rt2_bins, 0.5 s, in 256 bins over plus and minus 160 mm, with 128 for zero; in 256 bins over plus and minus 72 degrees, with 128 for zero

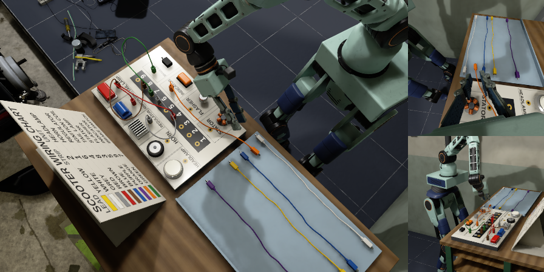R 426 -44 114, -18 67 -72, 85 47 23, 24. Base. Camera 729 269 945, -21 -35 -91, -87 50 1

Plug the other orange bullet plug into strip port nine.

0 128 160 89 128 152 118 210 128 128 128
